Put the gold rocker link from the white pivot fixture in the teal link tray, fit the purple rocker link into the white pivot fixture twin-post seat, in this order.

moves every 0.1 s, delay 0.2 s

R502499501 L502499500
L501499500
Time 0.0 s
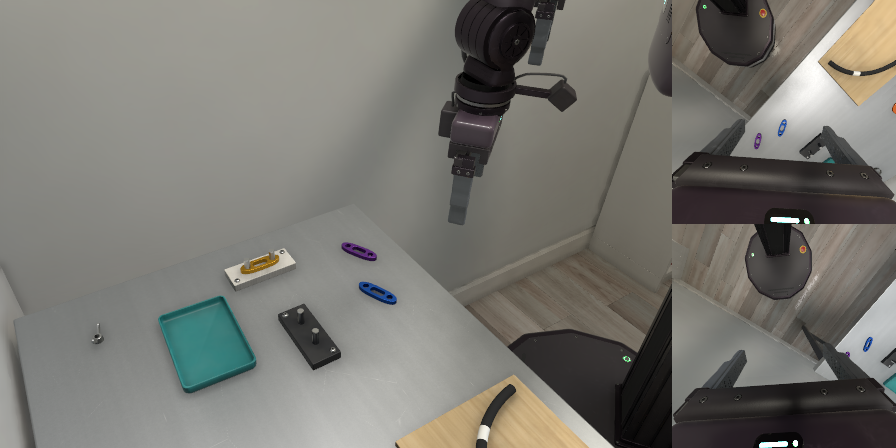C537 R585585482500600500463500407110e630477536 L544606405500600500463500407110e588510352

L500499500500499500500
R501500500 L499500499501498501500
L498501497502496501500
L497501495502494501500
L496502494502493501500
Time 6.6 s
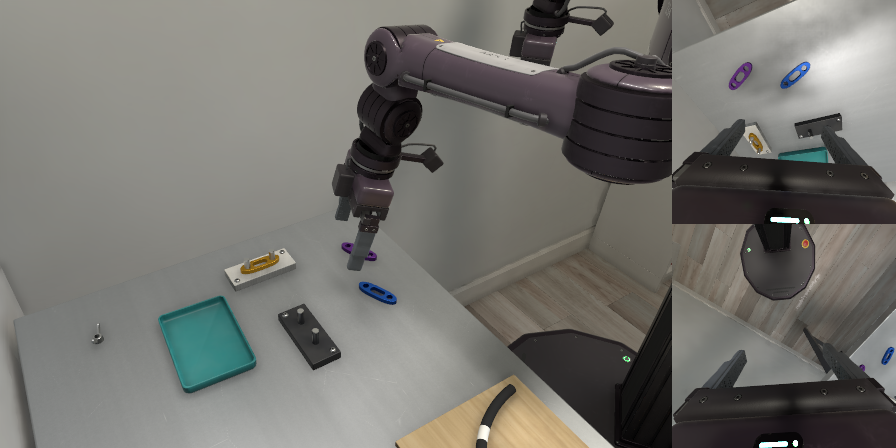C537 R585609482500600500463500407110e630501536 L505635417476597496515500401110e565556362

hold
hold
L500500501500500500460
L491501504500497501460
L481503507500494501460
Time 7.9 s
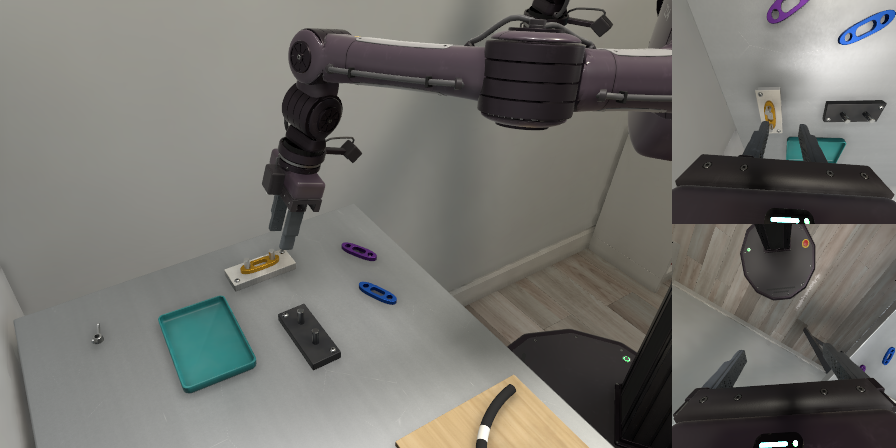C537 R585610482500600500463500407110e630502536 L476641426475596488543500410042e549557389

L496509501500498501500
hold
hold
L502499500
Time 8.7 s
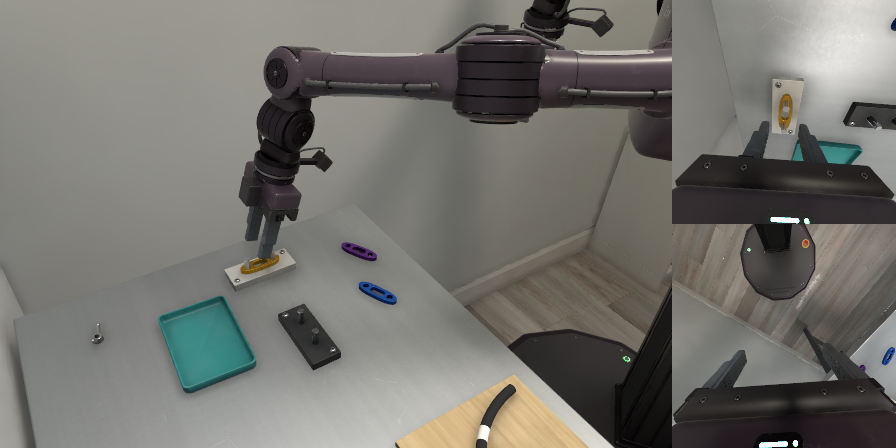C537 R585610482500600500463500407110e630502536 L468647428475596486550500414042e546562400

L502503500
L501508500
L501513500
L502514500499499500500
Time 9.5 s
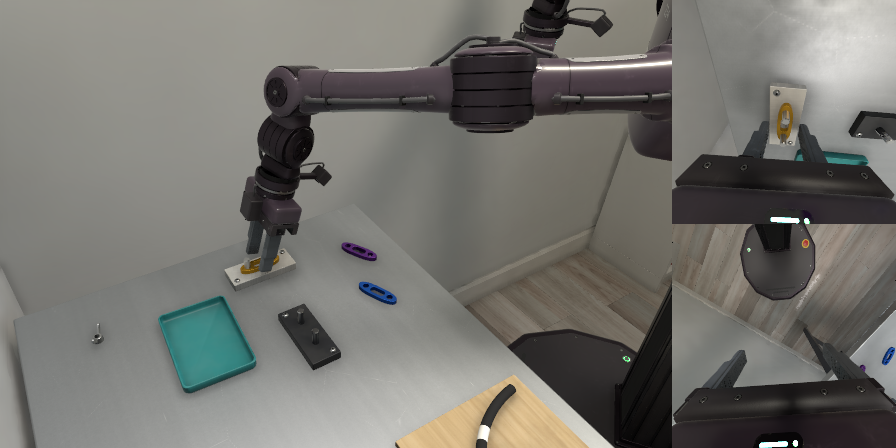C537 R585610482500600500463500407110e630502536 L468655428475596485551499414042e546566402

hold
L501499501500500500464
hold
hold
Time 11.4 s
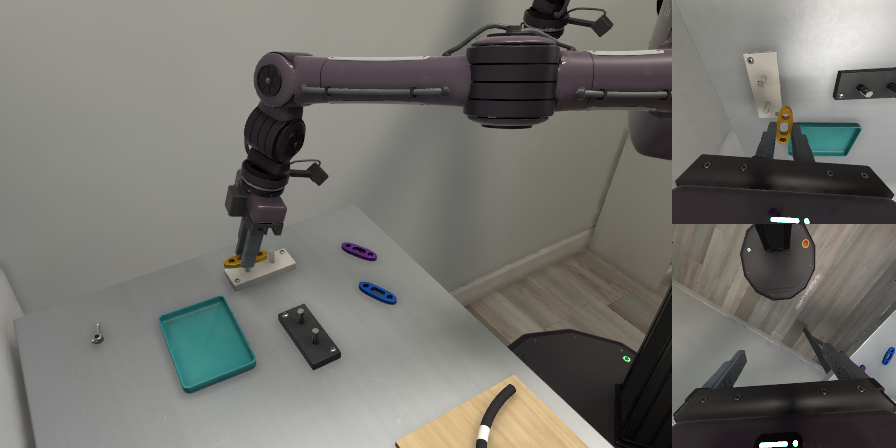C537 R585610482500600500463500407110e630502535 L464644415473596490535500406021e548560393

L486506454500519501500e501506497
L488511460500517501500e498519505
L493518474499511500500e494523512
L499521488499504500500e495519512
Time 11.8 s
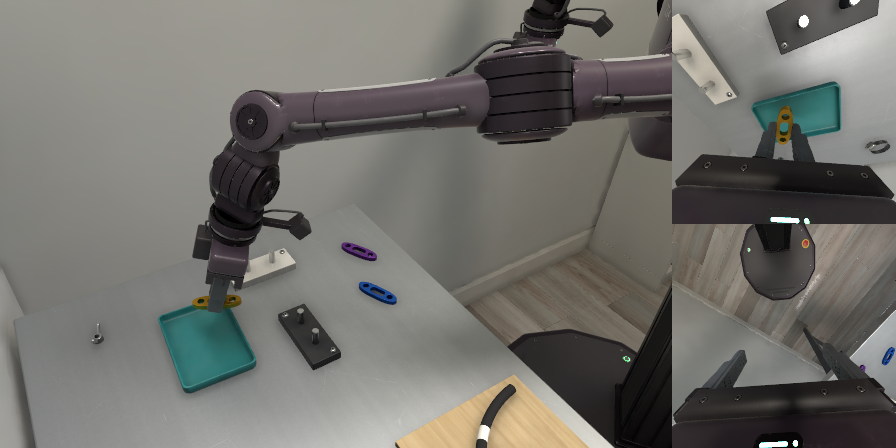C537 R585610482500600500463500407110e630502536 L456647394471596498506500400021e550561387

L501512498
L502502500500500501500
hold
hold
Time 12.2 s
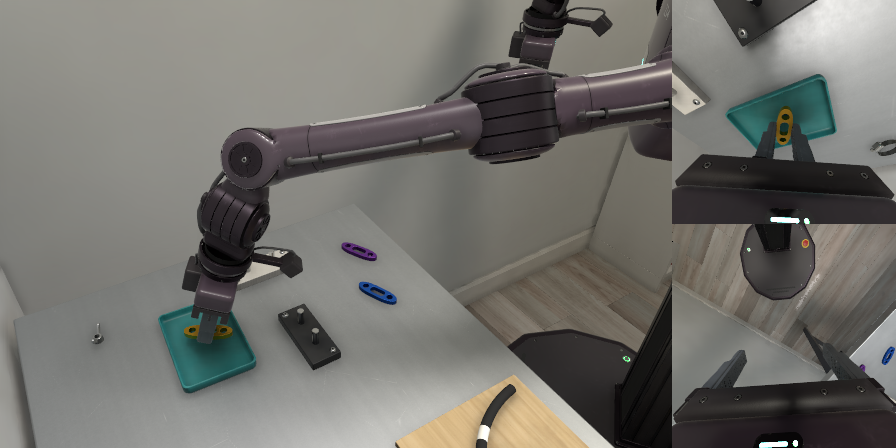C537 R585610482500600500463500407110e630502536 L454653388471596500499500400021e549568390

hold
hold
hold
L504498501
hold
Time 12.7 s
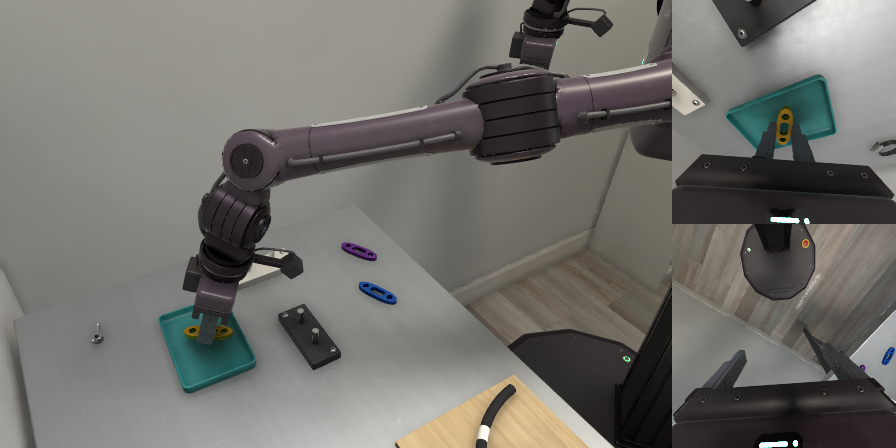C537 R585610482500600500463500407110e630502536 L454654388470596500499500400021e549568389

hold
hold
L502503501
L502507501
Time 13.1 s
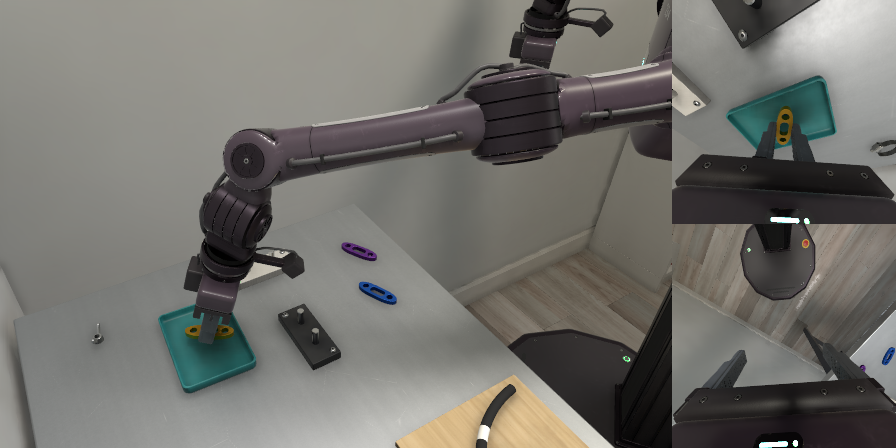C537 R585610482500600500463500407110e630502536 L454653388470596500499500400021e549568389

L503509501
L503507501500500500500
L503505501
L502502501
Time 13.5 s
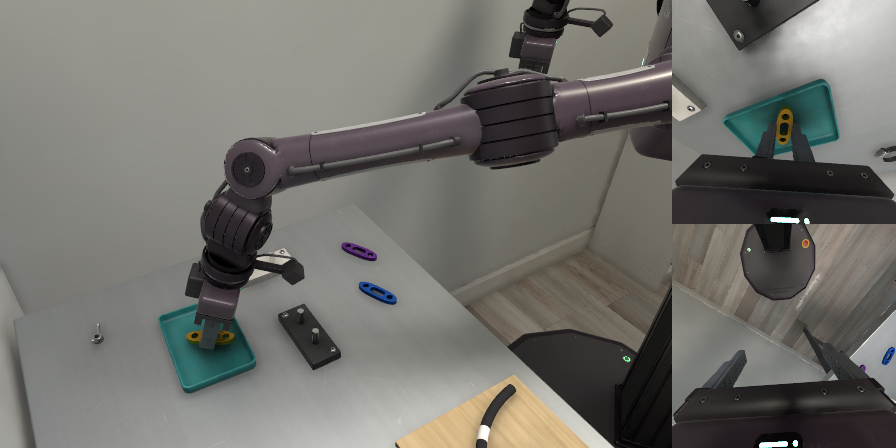C537 R585610482500600500463500407110e630502536 L454657388471596500499500400021e549570390

hold
hold
hold
hold
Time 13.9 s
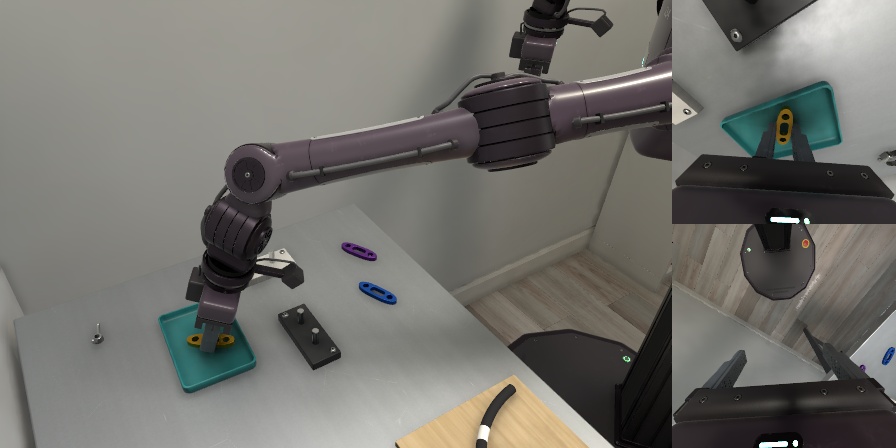C537 R585610482500600500463500407110e630502536 L454658388471596500499500400021e548571391

hold
L503498500
hold
hold
hold
L503498500500500500515
hold
L503498501
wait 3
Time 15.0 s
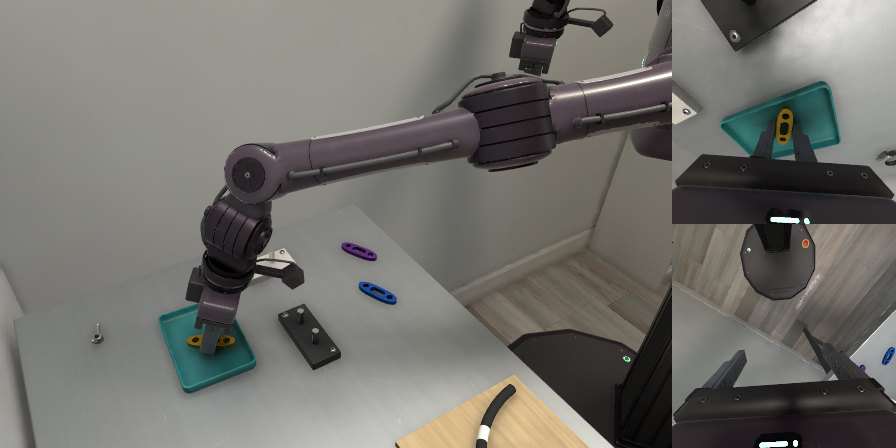C537 R585610482500600500463500407110e630502536 L454658388471596500499500400032e548571391

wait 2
L503488500
L504477502
L510468508500502500500
L519466515500505499506
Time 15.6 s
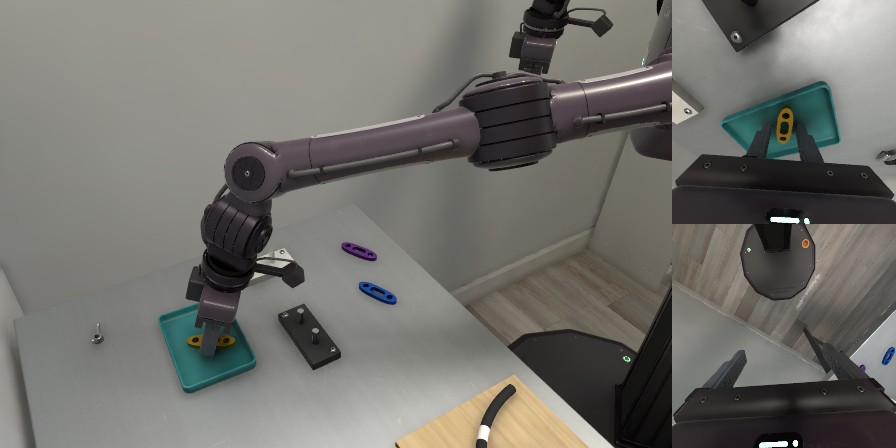C537 R585610482500600500463500407110e630502536 L454657388471596500499500400036e549570390

L529477525500507497500
L536491533500509496500e510488481
L539499536499511496500e509490485
L539500537499511496500e507494489
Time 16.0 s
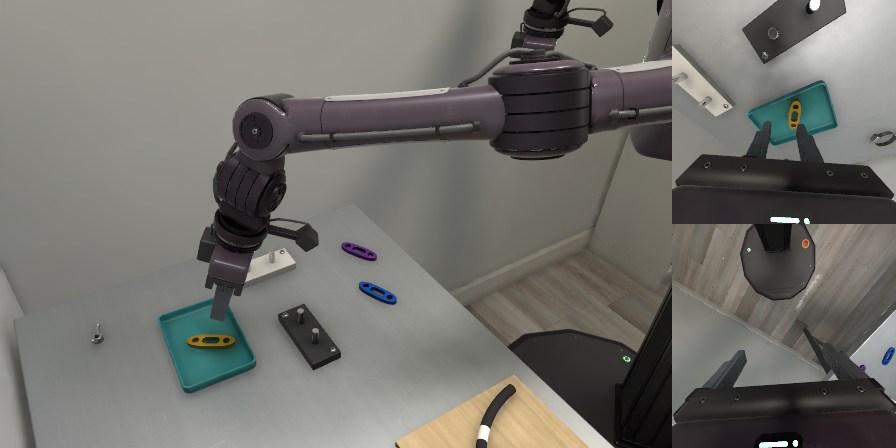C537 R585610482500600500463500407110e630502536 L462644395472596502492500400036e553561380

L540500537499510496500e505498492
L540499537500510496500e503496496
L539499536500511496500
L539499536499511497500
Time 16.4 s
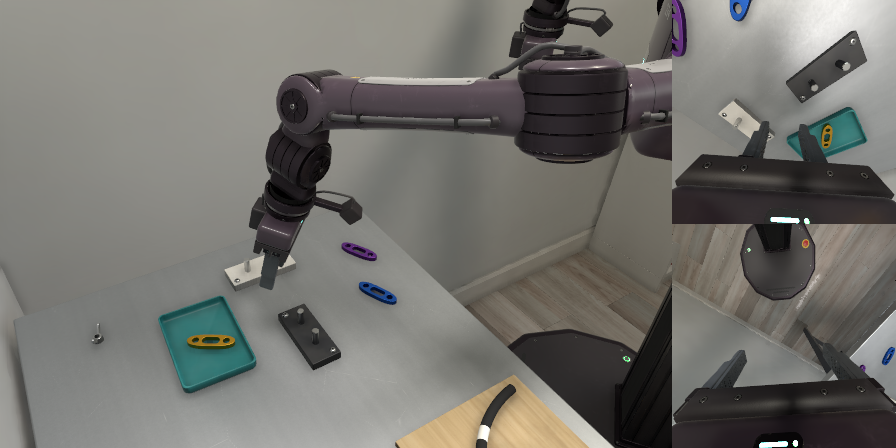C537 R585610482500600500463500407110e630502536 L478644411478597505476499403042e557558373

L539500536499510497500
L539500535499510496500
L538501534499510496500
L535503532498510497500e493496513
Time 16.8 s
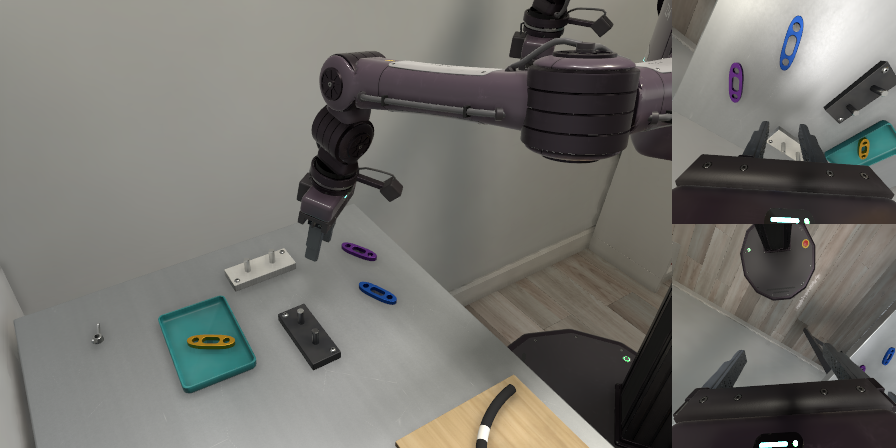C537 R585610482500600500463500407110e630502536 L495644427484598506461499408042e557557372

L525508523499507498500
L515511514500504499500
L507508506500502499500
hold
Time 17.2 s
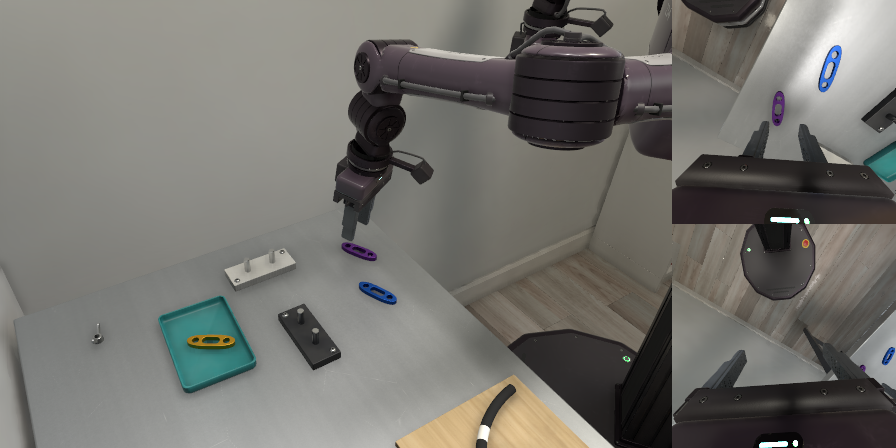C537 R585610483500600500463500407110e630502535 L509646440489599506449499414042e555556376

hold
L502499500
hold
hold
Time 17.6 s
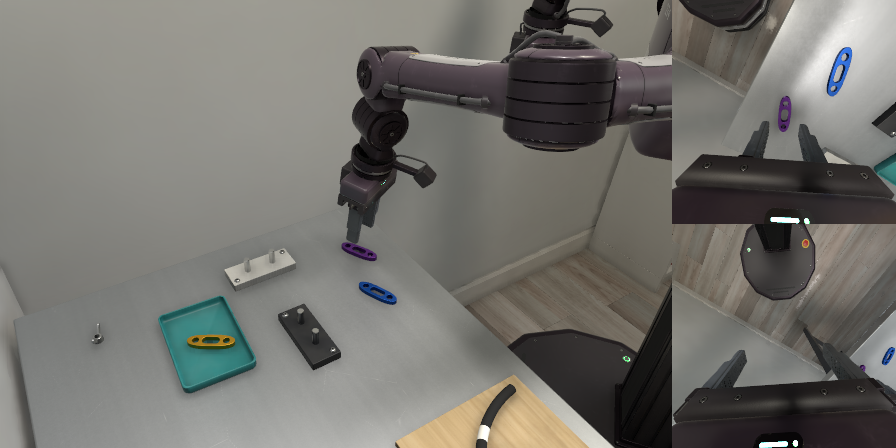C537 R585610482500600500463500407110e630502535 L511649441490599506447500415042e555557377

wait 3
L501499501
L500499501
hold
hold
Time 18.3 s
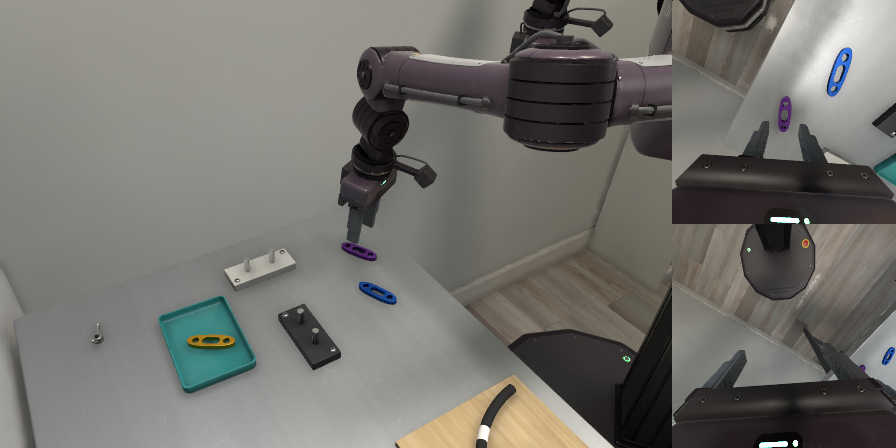C537 R585610482500600500463500407110e630502535 L511649441490599506447500415042e555557377

hold
L500505500
L500512501
L500517501
L501518500
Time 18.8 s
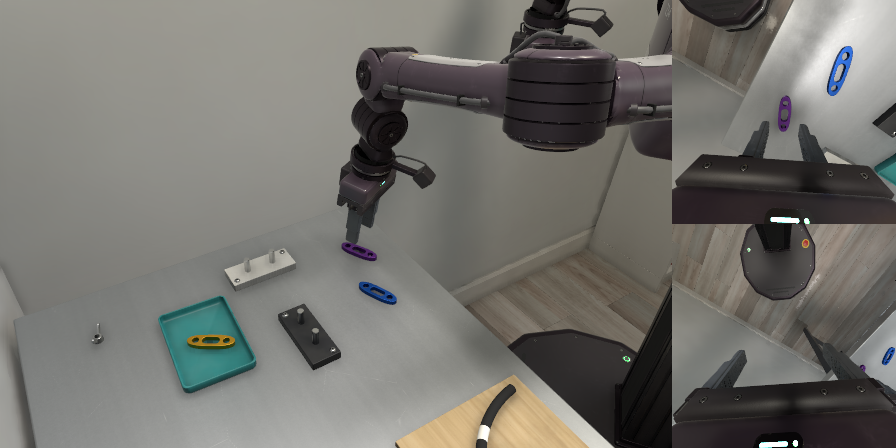C537 R585610482500600500463500407110e630502535 L510650441490599506447500415042e554557377

L501516500
L501512500500499501460
L501507501500499501460
L502503501500500500460
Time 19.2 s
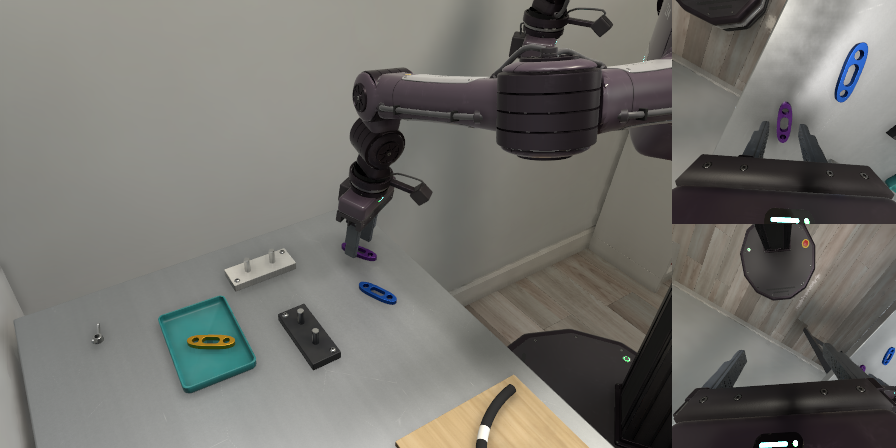C537 R585610482500600500463500407110e630502535 L510658441490599506447500415042e553561379

L501500500
hold
L501499500500500500469
hold
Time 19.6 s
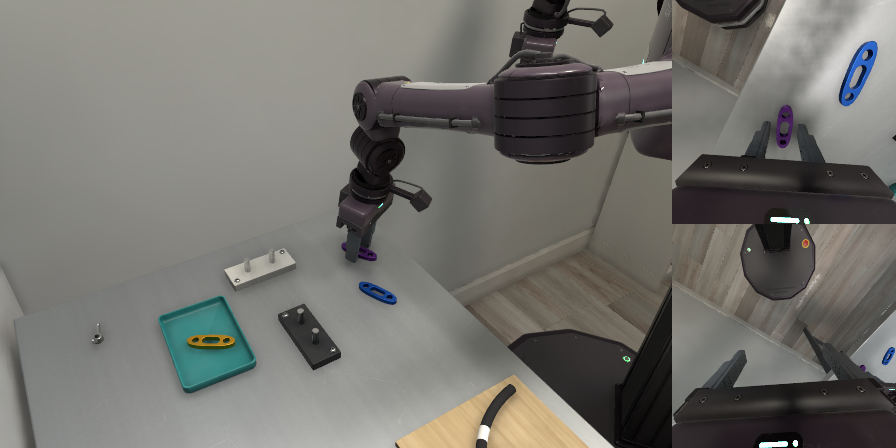C537 R585610482500600500463500407110e630502535 L510660441489599506448500415031e553562379

hold
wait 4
L502487500
L500474500500499500500e502489498
L494465498500495500500e501485502
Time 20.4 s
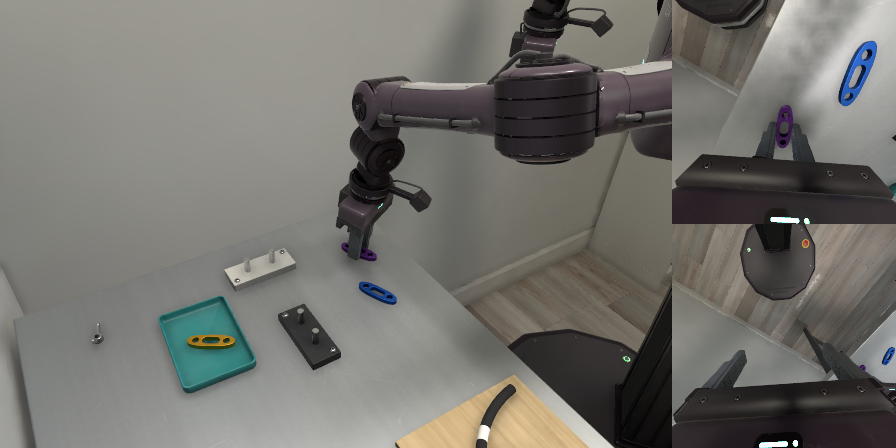C537 R585610482500600500463500407110e630502535 L510660441490599506448500415021e553562379

L486463496500489500500e500486504
L473476492500479500500e496492511
L462492488500471500500
L458499487500469500500
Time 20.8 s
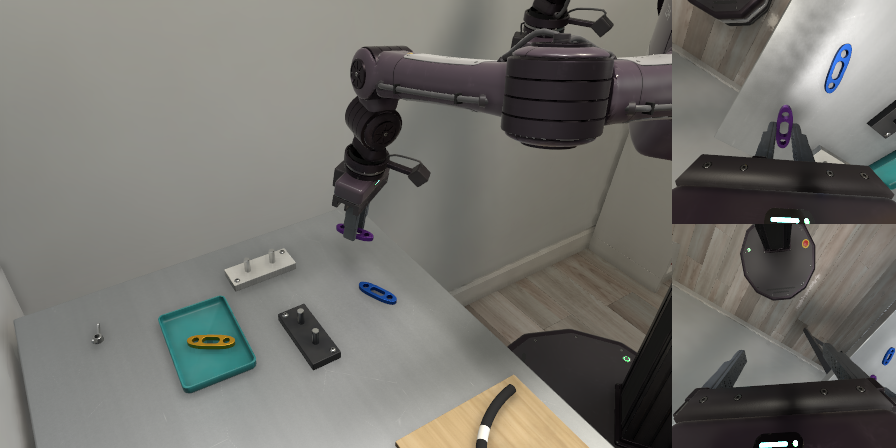C537 R585610482500600500463500407110e630502535 L507646440489599506455500411021e554556378

L458499487499469500500
L459499487499468501500
L460499488500469501500
L463500489500471501500
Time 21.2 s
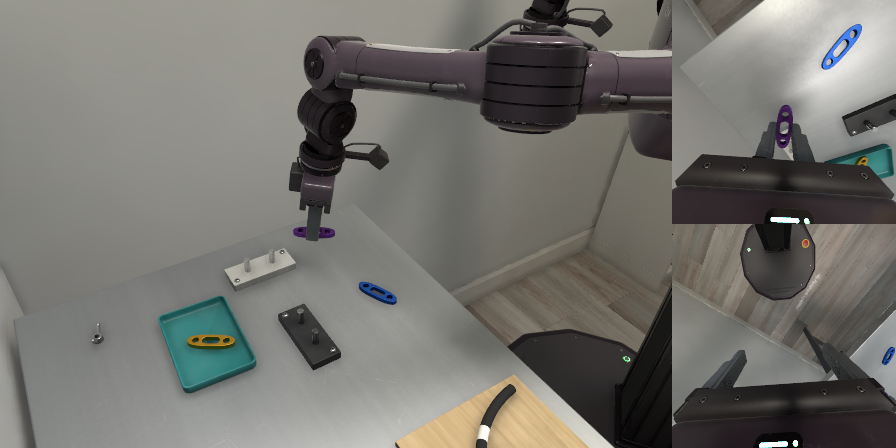C537 R585610482500600500463500407110e630502535 L488645434489599500500500400021e550557387

L468502489499475501500e492510550
L478507493499483501500
L488509497500491501500
L497507498500496501500
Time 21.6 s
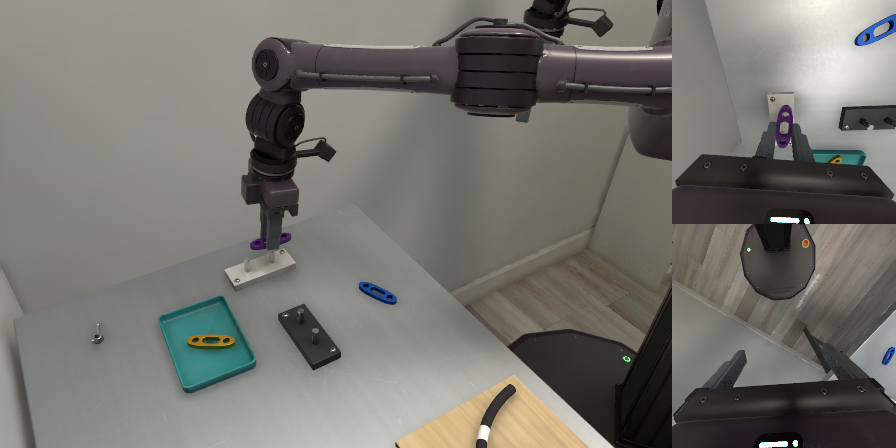C537 R585610482500600500463500407110e630502536 L472646429490599495543500410021e546561405

L501502499
hold
hold
hold
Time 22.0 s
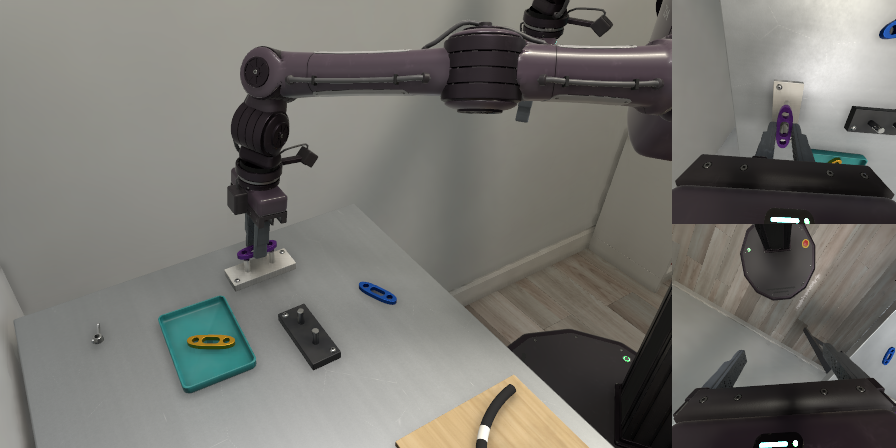C537 R585610482500600500463500407110e630502535 L468649428490599494551500414021e545565412

hold
L504499500
hold
L504498500
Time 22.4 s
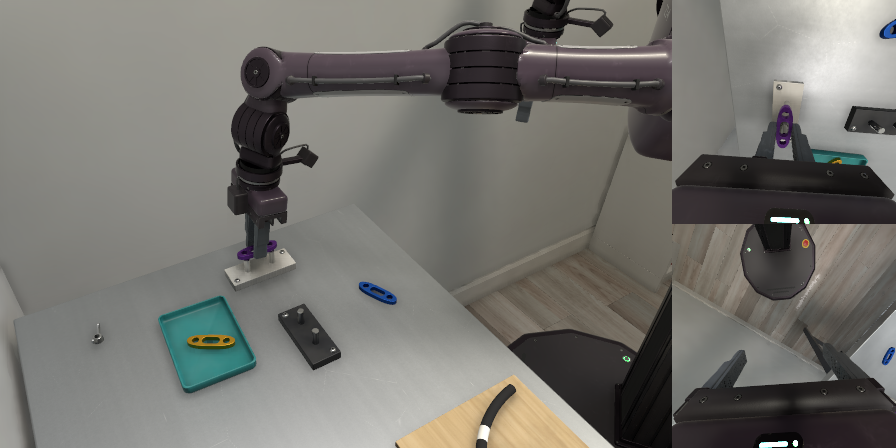C537 R585610482500600500463500407110e630502536 L468649428489599494551500414021e545565412

hold
hold
hold
hold
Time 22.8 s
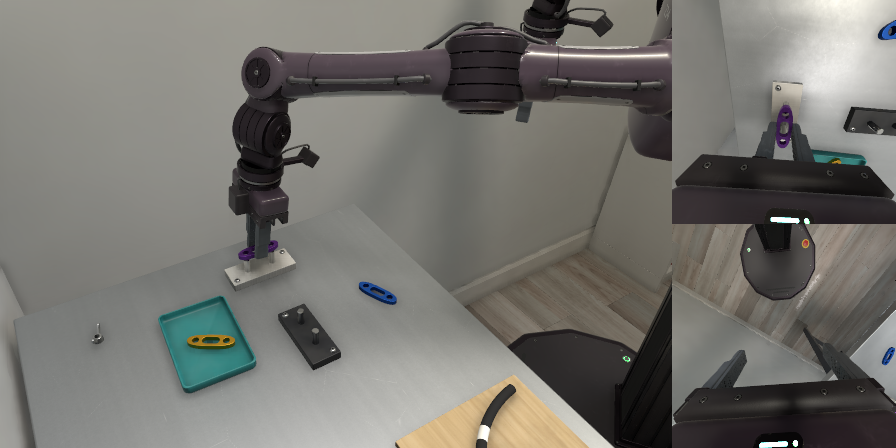C537 R585610482500600500463500407110e630502536 L468649428490599494551500414021e545564411

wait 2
L503500500
L503501499
L503502499
L503503500
L503504500
L503504500
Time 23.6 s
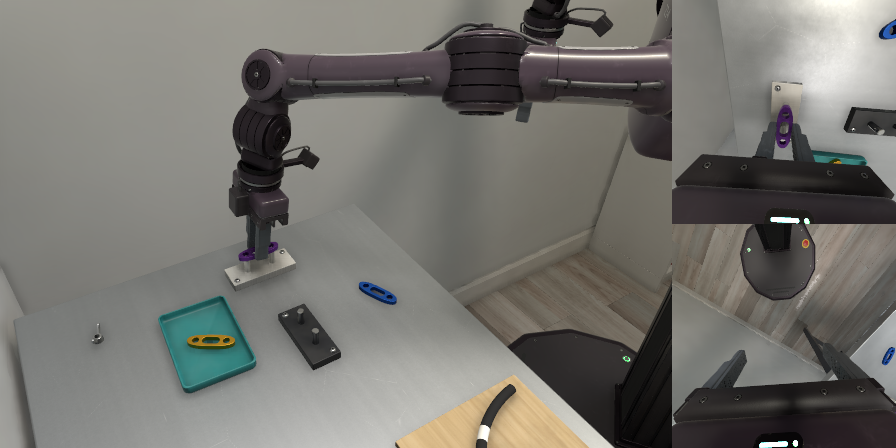C537 R585610482500600500463500407110e630502536 L468650428490599494551500414021e545565411

L503503500
hold
hold
hold
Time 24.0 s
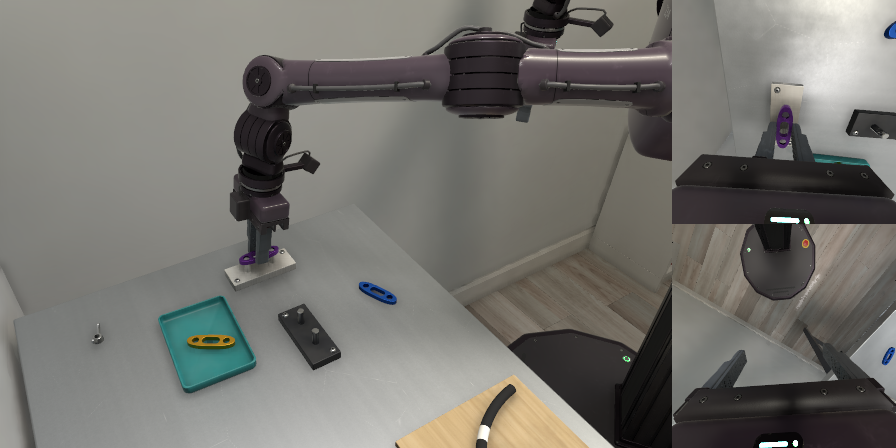C537 R585610482500600500463500407110e630502536 L468652428489599494551500414021e545566411

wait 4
L503501500
L503504500
L503506500
L503507500
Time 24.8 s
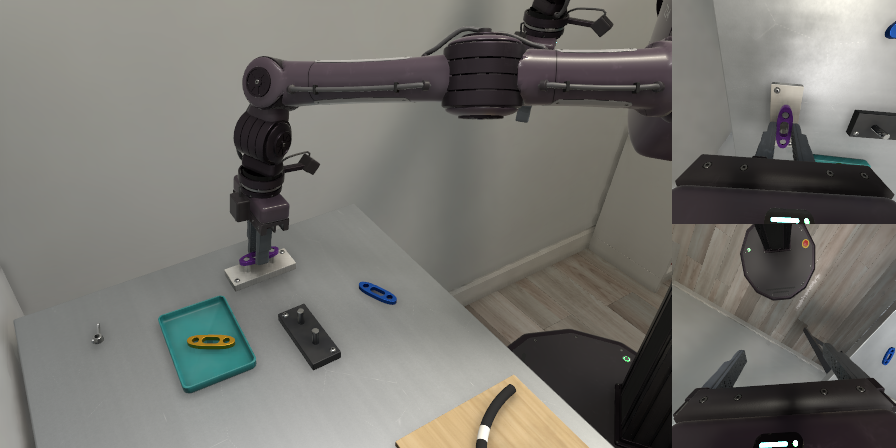C537 R585610482500600500463500407110e630502536 L468652428489599494551500414021e545566411

L503506500
L503505500
L503504500
L503502500
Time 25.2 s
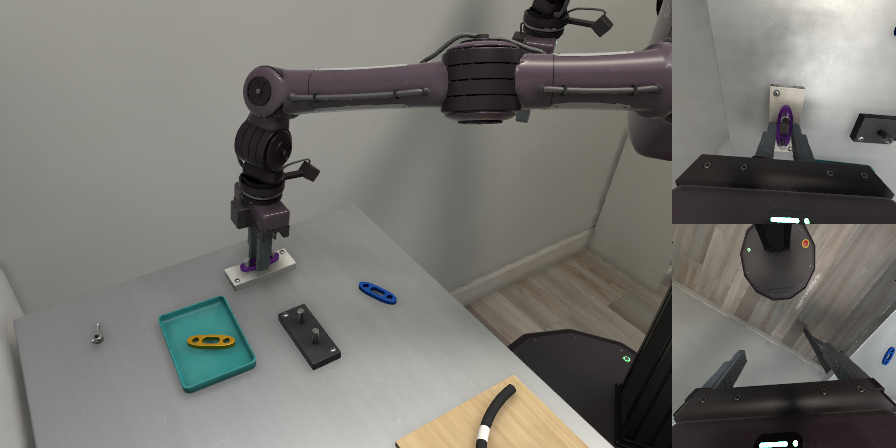C537 R585610482500600500463500407110e630502536 L468656428490599494551500414021e545568412

hold
hold
L503500500500500500519
hold
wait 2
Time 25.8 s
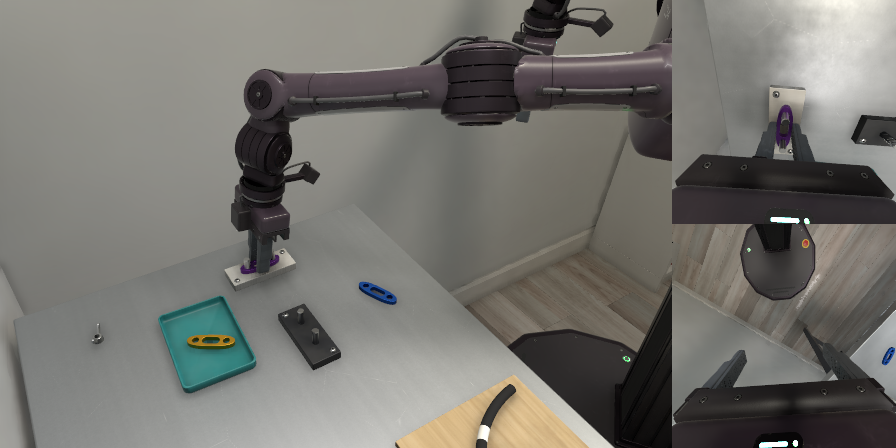C537 R585610482500600500463500407110e630502535 L468656428490599494551500414021e545569412

hold
hold
L503494500
L503485500
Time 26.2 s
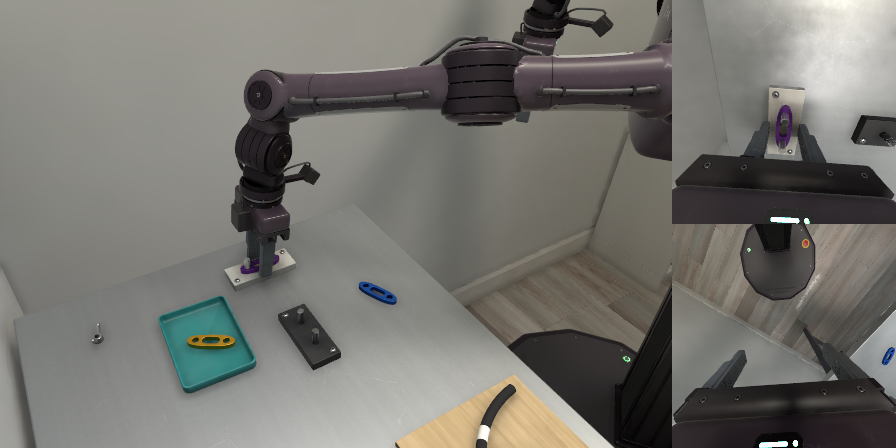C537 R585610482500600500463500407110e630502535 L468657428490599494551500414040e545569412

L504474499
L507465500
L513463499
L522466498
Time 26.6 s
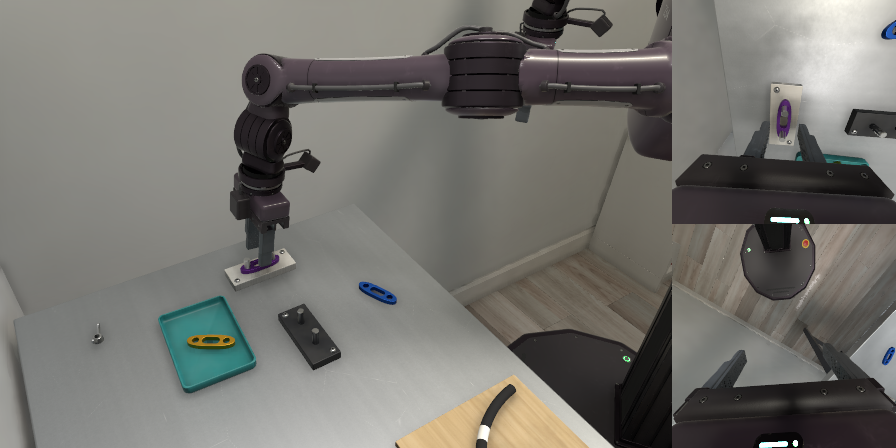C537 R585610482500600500463500407110e630502536 L469649428490599494551500414040e545565410

L524473497
L520480498e505485483
L513488499e503488494
hold
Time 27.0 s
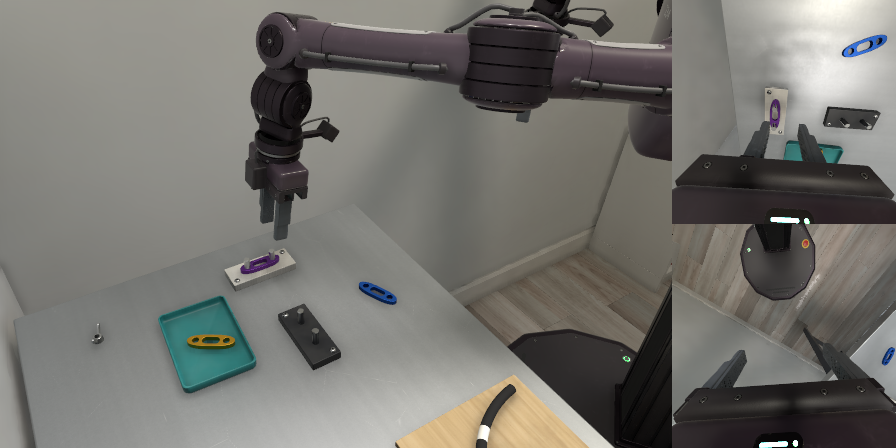C537 R585610482500600500463500407110e630502536 L477636427489599494551500414040e548556397

hold
hold
hold
hold
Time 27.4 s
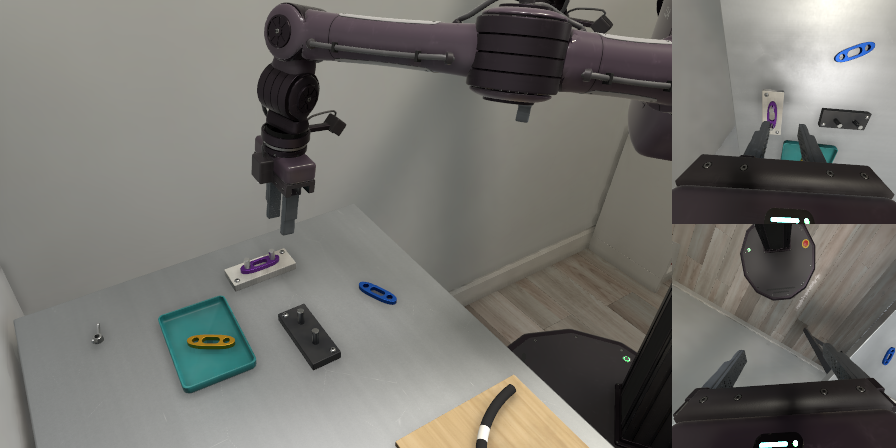C537 R585610482500600500463500407110e630502536 L478634427490599494551500414040e549553394

hold
hold
L501499501
hold
hold
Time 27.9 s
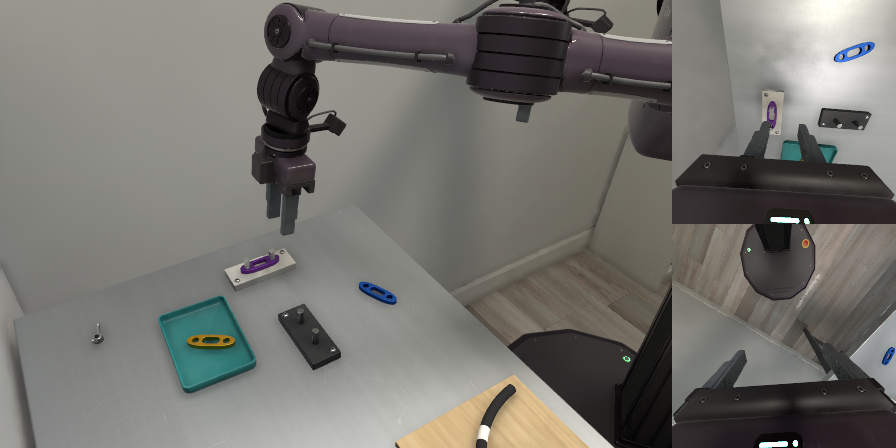C537 R585610482500600500463500407110e630502536 L478634427490599494551500414040e549553394

hold
hold
hold
hold
